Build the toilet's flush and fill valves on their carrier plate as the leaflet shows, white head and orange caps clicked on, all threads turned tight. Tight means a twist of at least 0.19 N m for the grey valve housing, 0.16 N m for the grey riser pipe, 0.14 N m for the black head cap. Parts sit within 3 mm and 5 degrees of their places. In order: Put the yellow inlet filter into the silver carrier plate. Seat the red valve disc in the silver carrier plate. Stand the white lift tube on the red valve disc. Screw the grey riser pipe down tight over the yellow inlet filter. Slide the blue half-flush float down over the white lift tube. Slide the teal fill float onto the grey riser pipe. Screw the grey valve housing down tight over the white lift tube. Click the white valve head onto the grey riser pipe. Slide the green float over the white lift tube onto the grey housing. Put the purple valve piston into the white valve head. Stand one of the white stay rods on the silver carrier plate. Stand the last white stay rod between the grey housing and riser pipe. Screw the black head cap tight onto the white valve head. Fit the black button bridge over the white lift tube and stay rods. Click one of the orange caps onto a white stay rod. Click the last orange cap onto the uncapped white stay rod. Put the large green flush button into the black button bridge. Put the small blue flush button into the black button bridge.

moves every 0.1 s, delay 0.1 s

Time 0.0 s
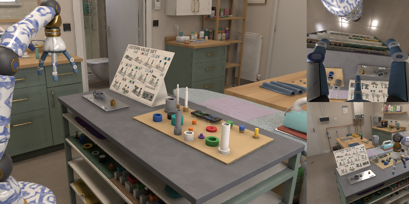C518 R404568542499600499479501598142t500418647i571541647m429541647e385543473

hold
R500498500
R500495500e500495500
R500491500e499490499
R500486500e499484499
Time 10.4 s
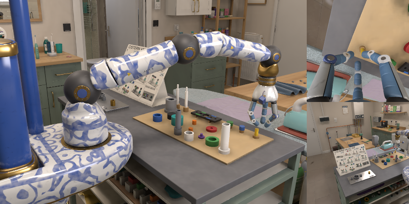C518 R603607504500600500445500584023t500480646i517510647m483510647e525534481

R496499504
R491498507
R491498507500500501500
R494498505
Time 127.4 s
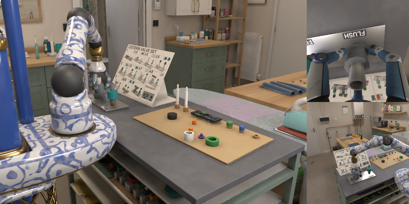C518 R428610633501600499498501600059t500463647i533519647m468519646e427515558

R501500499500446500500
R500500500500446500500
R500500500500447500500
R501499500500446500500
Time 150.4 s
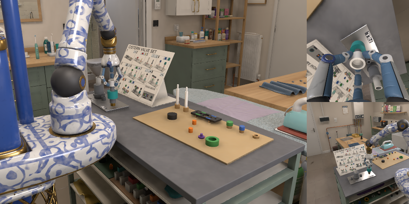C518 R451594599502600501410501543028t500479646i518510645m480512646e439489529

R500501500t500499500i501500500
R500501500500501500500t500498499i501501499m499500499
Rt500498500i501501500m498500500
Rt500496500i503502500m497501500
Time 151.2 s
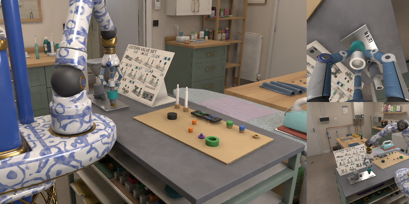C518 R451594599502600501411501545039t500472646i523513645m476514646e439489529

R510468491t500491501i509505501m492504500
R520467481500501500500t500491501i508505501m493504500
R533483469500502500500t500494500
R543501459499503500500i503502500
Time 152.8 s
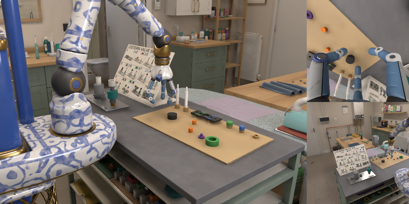C518 R512596537500600501423499564059t500462647i533519646m468519647e455483506

R550512455500505499500e531513500
R549513455500505499500
R549513454499505499500
R548513455499504499500
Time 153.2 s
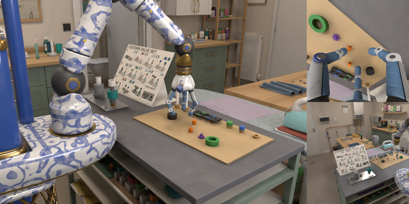C518 R532601517500600501428499570059t500462647i533519646m467519647e468488505

R545512458500503499500
R540512463500503499500
R529511473
R518511484499501499500
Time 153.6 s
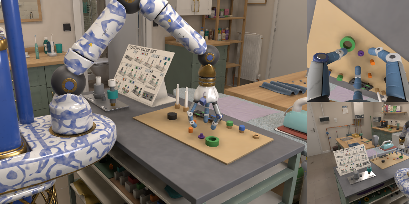C518 R550607498499600501432499573059t500462647i533519646m467519647e483497500

R509510493
R503508499
hold
hold
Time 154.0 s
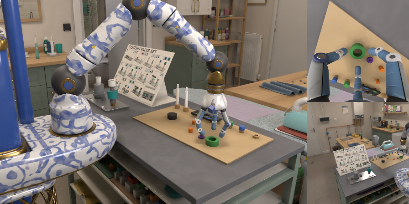C518 R555611494500600500433500574059t500462647i533519646m467519647e488501499

hold
hold
R500509500
R500517501
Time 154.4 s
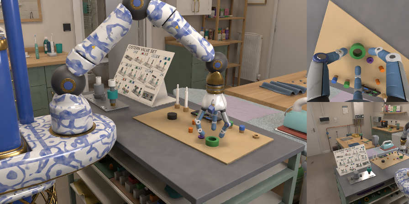C518 R554612494500600500433500574059t500462647i533519646m467519647e488501499

R501520501
R500517500t500503500i498499500m502498500
R500512500t500505500i496498500m504497500
R500507500e503504503
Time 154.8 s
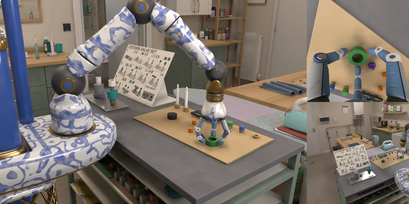C518 R554619494500600500433500574057t500464647i532518646m468518647e491504499

Rt500505500i496498500m504498500e501502503
Rt500505500i496498500m504498500
Rt500505500i496498500m504498500
R500500500t500505500i496498500m504498500
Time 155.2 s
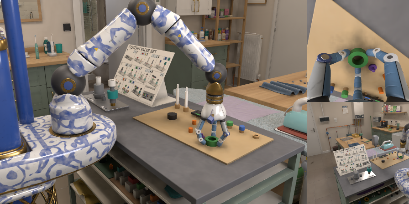C518 R555620494500600500433500574046t500470647i527516646m473516647e492505500

Rt500502499i498498499m503498499
Rt500507498i491495497m509495497
R500498500t500511496i485491494m515491494
R500489500t500513495i484491493m517490493
R499477500
R496463503
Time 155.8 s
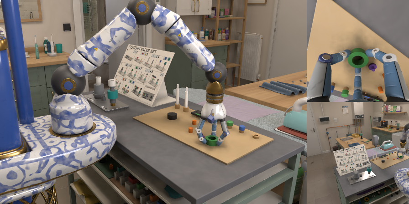C518 R555619494500600500433500574042t500472646i525515646m474515646e491504500

R491453508
R481451519500499500500i485492494
R471455529500498501500
R463468539500497501500
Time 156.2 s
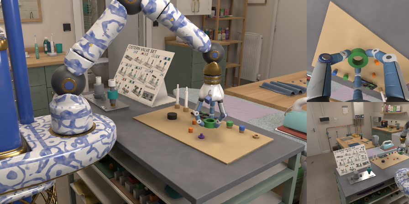C518 R551601498501600500432501574042t500472646i525515646m474515646e481495500

R458481544500496501500
R455489546500494501500e466484509
R454492547500494501500
R453494548501494501500
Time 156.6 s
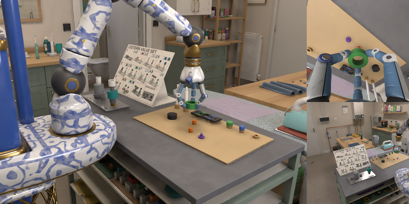C518 R535591516501600500428501570042t500472646i525515646m474515646e465486503

R454495547501494501500
R454494547500493501500
R454494547500493501500
R453494548500493501500
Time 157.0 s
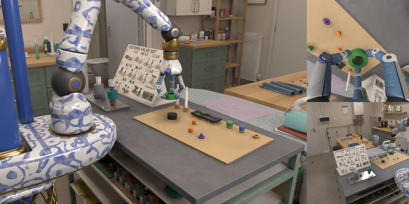C518 R516589536501600500422501563042t500472646i525515646m474515646e454482504

R454494547500493501500
R454494547501492501500
R454494547501492501500
R454493547501492501500
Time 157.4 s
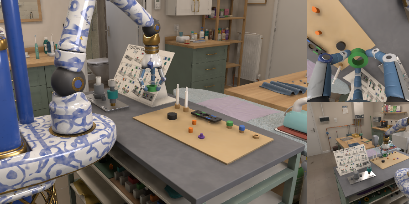C518 R498586556501600500416501554042t500472646i525515646m474515646e447481507

R454494547500493501500
R454494547500493501500
R455494547501493501500
R455493546501493501500
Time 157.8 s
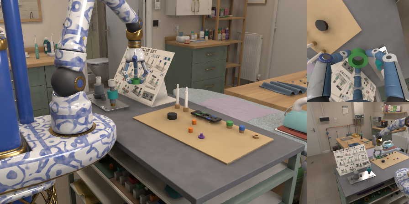C518 R479584577501600499411501545042t500472646i525515646m474515646e445482513

R455494546501493501500e491509526
R454494547501493501500
R454494547501493500500
R455493546501494500500
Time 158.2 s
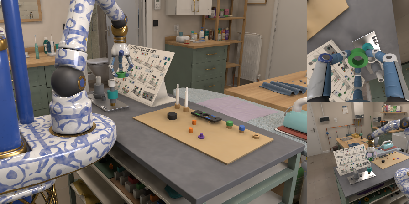C518 R461581597500600500407500536042t500472646i525515646m474515646e442486524

R455494545501495501500
R455496546501495501500
R455499546501496500500
R460506541501497500500
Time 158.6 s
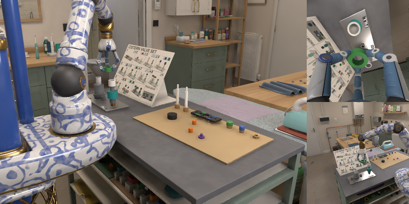C518 R442579617500600499404500528042t500472646i525515646m474515646e438495538

R467514534501498501500
R480519521
R492520510
R499514503
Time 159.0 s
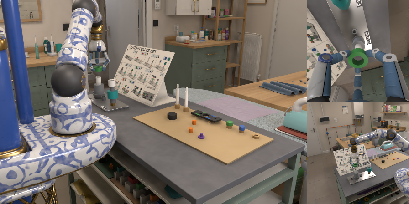C518 R428584632500600499403500525042t500472646i525515646m474515646e433507552

R501508500
R501503500
hold
hold
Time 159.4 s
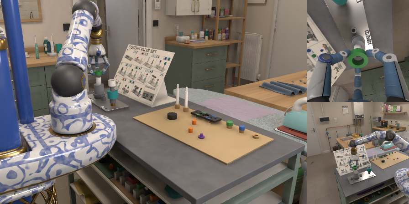C518 R428588633500600500403500525042t500472646i525515646m474515646e433508553

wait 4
R500501499
R500504499500500499500m517490492
R500505499
R501505500501500499500
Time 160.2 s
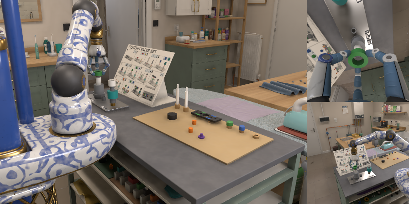C518 R428589632500600500403500525042t500472646i525515646m474515646e433508552

R501505500501500499500
R500505499
R500506499
R500505500
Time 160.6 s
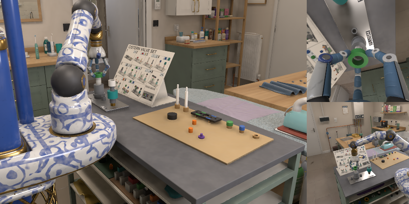C518 R429591632502600501403501525042t500472646i525515646m474515646e433508552

R500499500
R500499500
hold
hold
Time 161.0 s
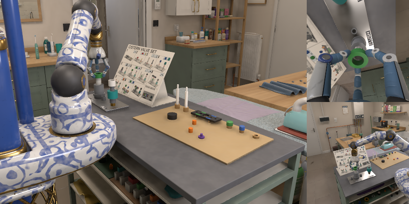C518 R429591632501600501403501525042t500472646i525515646m474514646e433508552

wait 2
Ri485493495
R500499500499500499500
R499499501498500499500
R499501501
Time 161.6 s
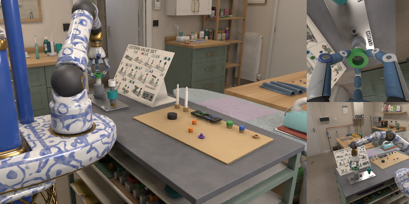C518 R429591632502600500403502525042t500472646i525515646m474515646e433508553

R500503500
R501505500
R500506500
R500506500
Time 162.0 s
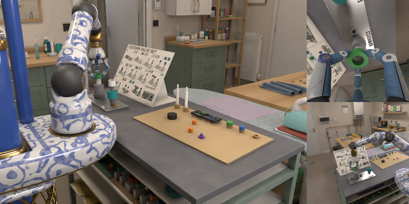C518 R428592632502600499403502525042t500472646i525515646m474515646e433510554

R500505500
R500505500
R500505500
R500505500
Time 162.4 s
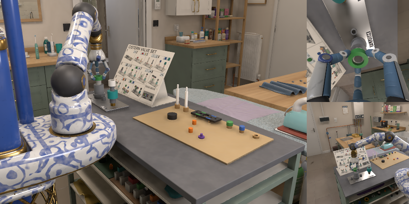C518 R428595633502600499403502525042t500472646i525515646m474515646e433510554

R501505499
R501505499
R500505500
R500505500
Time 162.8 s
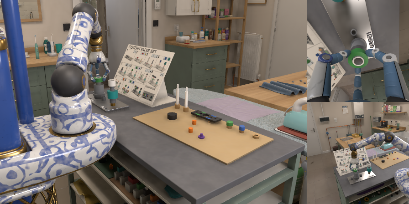C518 R429597632502600499403502525042t500472646i525515646m474515646e433511555

R500505500
R500505500
R500505500
R500506500
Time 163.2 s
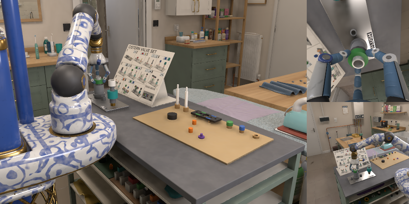C518 R428599632502600499403502525042t500472646i525515646m474515646e433512555

R500505500
R500503500
R500500500m516491494
hold
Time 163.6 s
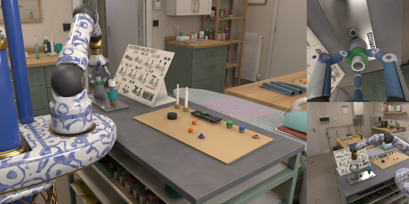C518 R428601633502600499403502525042t500472646i525515646m474515646e433512556

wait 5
Rt500509497i488495496m513493495
R500500500500501499500t500503499i496498499m504498499
R500500500500502499500t500499500i501500500m499500500
R500500500500502500500t500499500i501501500m499500500
Rt500498500i501501500m499501500
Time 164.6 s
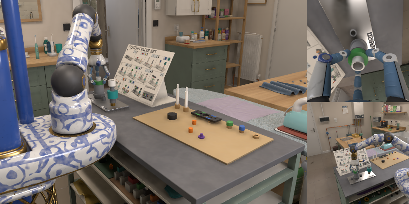C518 R428601632503600499403503526044t500471646i526515646m473515646e432512556

Rt500498500i502501500m498501500
Rt500494500i505503500m495503500
Rt500494500
Ri503502500m497502500
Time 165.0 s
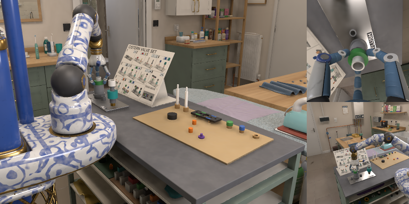C518 R428601633503600499404503527050t500468646i529517646m471517646e433512556

hold
hold
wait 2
R500489499
R501476498t500502500i498499500m502499500
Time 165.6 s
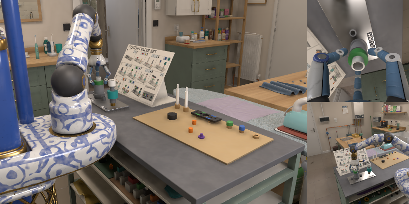C518 R428601632503600499404503527058t500463646i532519646m468519646e433512556

R505462494t500508500i493496500m507496500
R511454489t500512500i490494500m510494500
R523457477500502500500t500512500i490494500m510494500
R534467466499504500500t500512500i490494500m510494500
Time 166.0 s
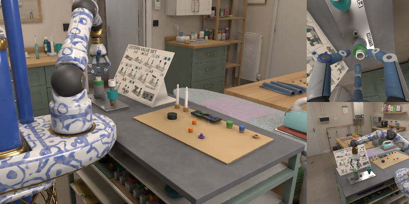C518 R431585629503600500404503527041t500473646i525515647m475515646e434506551

R542483458499506500500t500502499i498498499m502499499
R546497455499507500500t500506498i492495497m508495497
R547505454499507500500t500502500i497498500m503498500
R547507454500508500500m502499501
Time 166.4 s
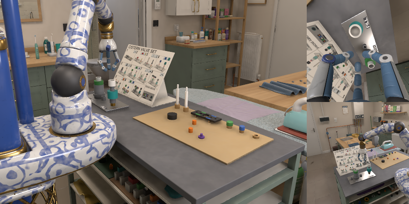C518 R448579611502600500407502536024t500481645i517510645m483510645e439493535

R547508454500509500500t500499501i501501501
R547507454499510500500t500504499i495497498m505497498
R547507454499510500500t500501500i499500500m501499500
R546508455499510500500t500503499i496498498m504497498
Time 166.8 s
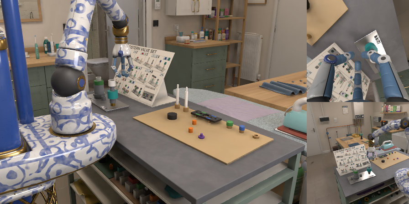C518 R467582591502600500412501548018t500483646i515508645m485509645e443485522

R547508454499511500500t500498501i502501501m499501501
R547507454500511500500m499501501
R547507454500511500500i502501502
R546507454499511500500
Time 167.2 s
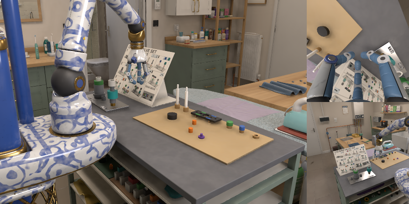C518 R486585571501600500421500561019t500482646i515509646m485509646e446482512

R546508455499511500500
R547508455500511499500e510501495
R547507454500510499500
R546507455499510500500
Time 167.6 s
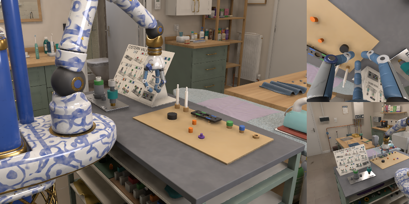C518 R505589551501600501431500573020t500482647i516509647m485509646e450482508

R547507454499510500500
R547508454500509500500
R546507455500508499500
R546508455499508499500
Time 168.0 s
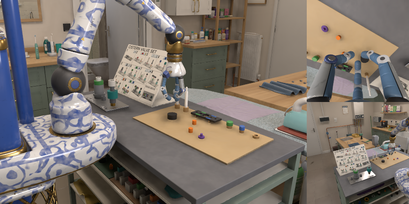C518 R524592531499600501442499581020t500482647i516509647m485509646e459484506

R545512456499508499500
R543518458500507499500
R535527465500504499500
R526533475500502499500
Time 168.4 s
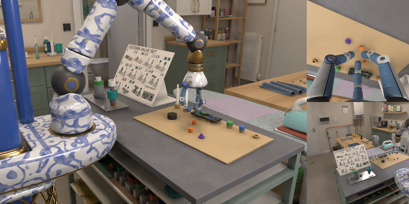C518 R542598513500600500451500587020t500482647i516509647m485509646e472490504

R515532487
R506525495
R501516500e506507506
R499509501
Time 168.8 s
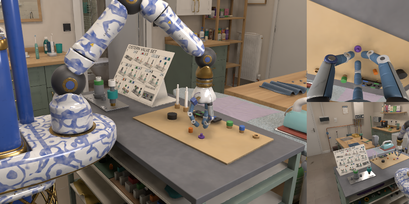C518 R547610507500600500452500587020t500482647i516509647m485509646e482497503

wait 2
R500500500
hold
R500501500
R500508500
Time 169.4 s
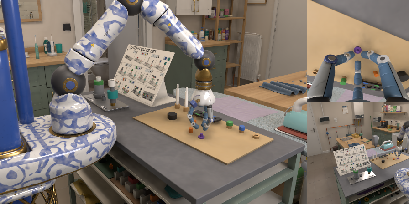C518 R547612507500600500452500587020t500482647i516509647m485509646e483498505

R500515499
R500517499
R500514500t500503500i497498500m502499500
R500509500t500505500i495497500m504498500
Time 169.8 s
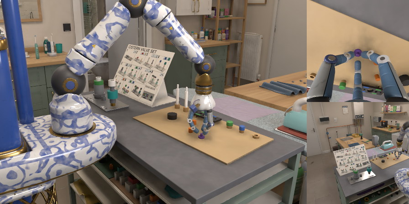C518 R547617507500600500451500587020t500482647i516509647m485509646e485500505

R500506500t500505500
Rt500505500i495497500m504498500
Rt500505500i495497500m504498500
Rt500501499i498499499m501499499
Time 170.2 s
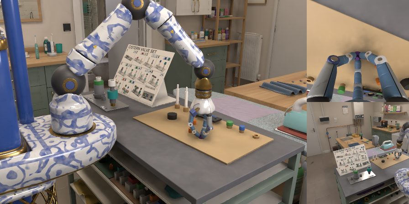C518 R547619507500600500452500587011t500487647i511506647m488507647e486501505

Rt500504498i494497496m505497497
Rt500507496i490494493m510494494
Rt500509495i488493492m512493493
R500498500i488493493
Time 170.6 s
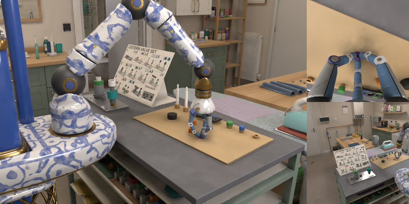C518 R547619507500600500452500587010t500487647i511506647m488507647e486501505

R499489501
R496479504
R485471514500499501500
R473468525500497501500
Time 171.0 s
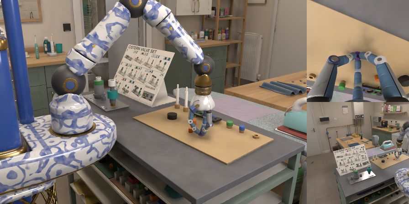C518 R546615508501600500451500587010t500488646i511506647m488507647e484499505

R462472534500495500500
R455478540500494500500
R452483543499492501500
R451485544499491501500
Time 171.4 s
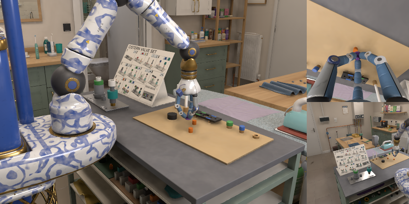C518 R532604521501600500446500584010t500488646i511506647m488507647e470489507

R451486544500491501500
R451486544501490501500
R452486543500489501500
R452485543500489501500
